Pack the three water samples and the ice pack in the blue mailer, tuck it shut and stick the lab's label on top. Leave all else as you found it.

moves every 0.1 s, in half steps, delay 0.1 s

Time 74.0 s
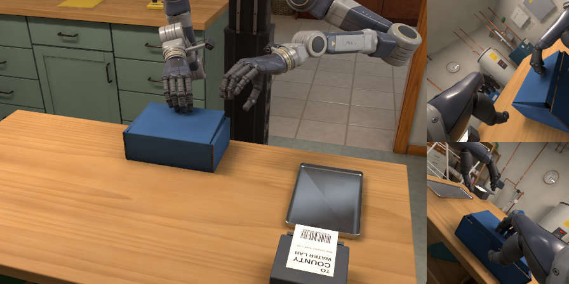C530 R481637534512590458507457410049t516516624i521580625m504582626r487576622l472577609e481648641 L514618508455579458573560534058t515490624i521417625m504417625r487416622l473414609e627602569

R501522508e535488518 L524496501
R499518507m501495499e522490513 L507498501
R497512503e511494506
hold
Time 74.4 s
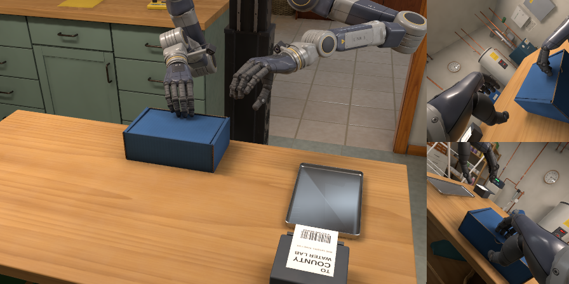C530 R481640535512589457507456410048t516516624i521579625m504580625r487576622l472577609e487646645 L517618507455579458573560534058t515490624i521417625m504417625r487416622l473414609e630597570

hold
R499506503
Rm500495500
L496498501
Rm499495500 L495498504
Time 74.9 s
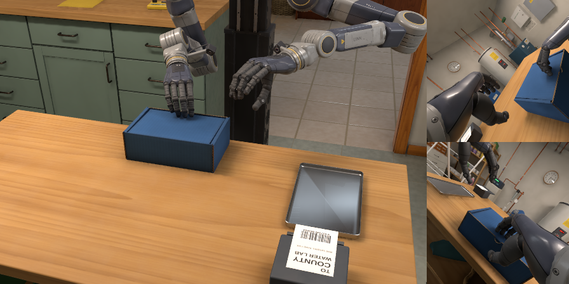C530 R481640535512589457507456411048t516516624i521579625m504580625r487576622l472577609e487646645 L517618507455579458573560534058t515490624i521417625m504417625r487416622l473414609e630597570

hold
Rr500499500
Rm500494500
hold
R498492505 L504500488499496503500t500492500i500508500m500507500r500508500l500508500
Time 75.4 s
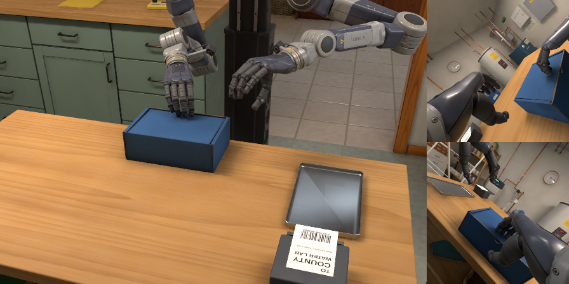C530 R481640535512589457507456411048t516516624i521579625m504580625r487576622l472577609e487646645 L517618507455579458573560534058t515490624i521417625m504417625r487416622l473414609e629598570

R499464509r500499500 L515500457497488508500t500487500i500512500m500512500r500512500l500513500
R500436511t500499500m500498499r500501500l500501500 L524500436494480513500i500512500m500512500r500512500l500512500
R492446507498496501500m500503500r500505500l500505500 L524500441494482513500t500490500i500505500m500507500r500506500l500505500
R480476504500490500500t500498500m500504500 L518500454496486510500t500498500i500505500m500505500r500506500l500504500
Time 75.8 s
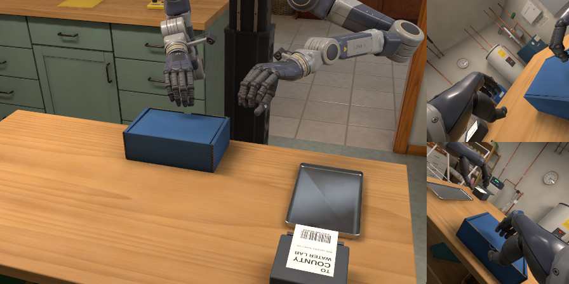C530 R481631537512590457508456410046t516516624i521579625m504576625r487577622l472579609e469650637 L521618495454574450563566540033t515477624i521429625m504429625r487428622l473427609e627605572

R476490499500488500500r500503500l500503500 L515500462497488508500t500498500
R477488496498486501500 L514498464497488508500t500501500i500501500m500501500
R475486493496484501500 L516498459495486509500t500494499i500503500m500501500
R457488483494476502500 L524500441494482513500t500498500i500501500
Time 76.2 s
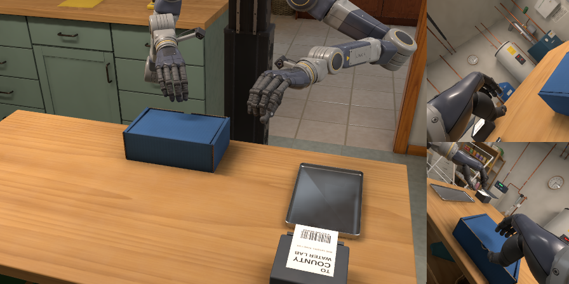C530 R475628535516589458518456412049t516515624i521579625m504579625r487580622l472582609e446648633 L525618486455569444555571544028t515475624i521432625m504432625r487432622l473430609e623613573

R432492471494466502500 L531500421493476516500t500492498i500505499m500503499
R418490466494460502500t499500500 L533502409492472518500t500501501i500499500m500501500
R416488467493458503500 L534504407490472519500i500499500
R418488466493458503500 L536508408491476516500m500499500
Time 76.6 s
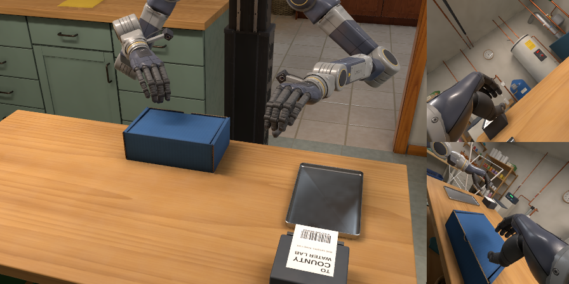C530 R459626528525589461544454423049t515515624i521579625m504579625r487580622l472582609e422638630 L532618465458560432535580549024t515473624i521433625m504434625r487433622l473430609e612626571

R422488467492458501500 L538512407494484511500t500501500m500499500
R424486466490458502500 L537516405498492505500
R426486467491460504500 L537518405499496503500
R453490480494474502500 L537520405
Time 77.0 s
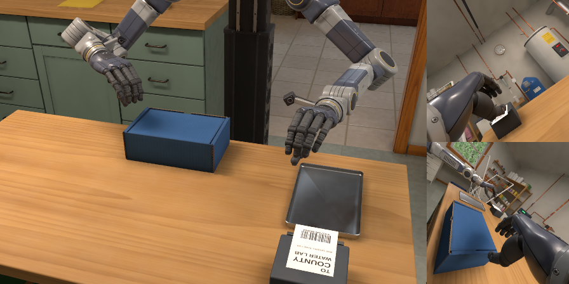C530 R442624520535587465566451444049t515515624i521579625m504579625r487580622l472582609e410626619 L540622444460557428527582550026t515474624i521433625m504433625r487433622l473430609e611616558

R485496495 L538522407
L535532421
R501500504500500500500 L526546442
L513560469
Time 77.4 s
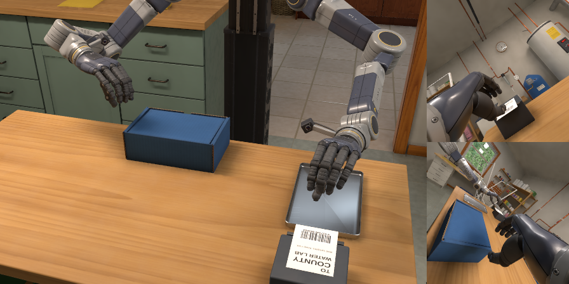C530 R440623520536587466569450447049t515515624i521579625m504579625r487580622l472582609e409624618 L547631426460556428527583549026t515474624i521433625m504433625r487433622l473430609e604601543

L504566490
L501544502
L500514504
hold
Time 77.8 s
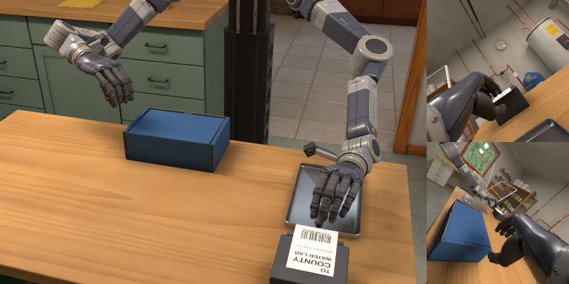C530 R440623519536587466569450447049t515515624i521579625m504579625r487580622l472582609e409624617 L548640424460556428527583549026t515474624i521433625m504433625r487433622l473430609e599605541

hold
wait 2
L501496502
L503496501
hold
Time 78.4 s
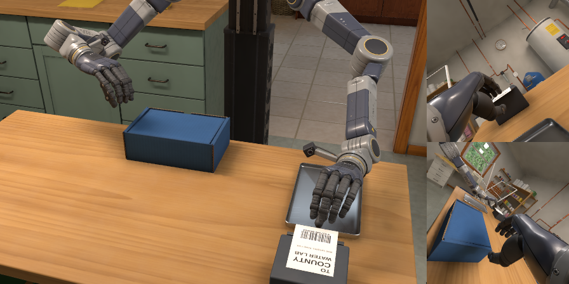C530 R440623519536587466569450447049t515515624i521579625m504579625r487580622l472582609e409624618 L548640424460556428527583549026t515474624i521433625m504433625r487433622l473430609e599605541

hold
hold
L495498487500502500500t500495500i500504500m500504500r500506500l500505500
L491498471500504500500
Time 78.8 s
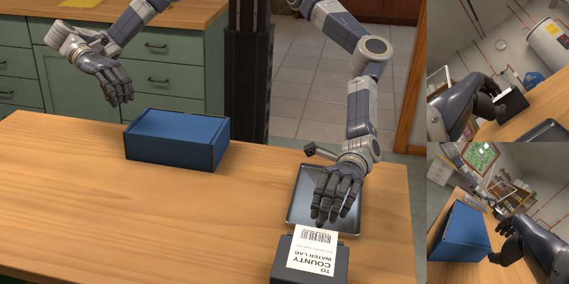C530 R440623519536587466569450447049t515515624i521579625m504579625r487580622l472582609e409624617 L548640423460556428527583549024t515473624i521433625m504433625r487434622l473431609e596604540

R500500500 L487498468500506500500t500495500i500505500m500505500r500506500l500505500
L488498470500506500500t500496500i500505500m500505500r500506500l500505500
L493494483t500496500i500505500m500505500r500506500l500505500
Lt500496500i500505500m500505500r500506500l500505500
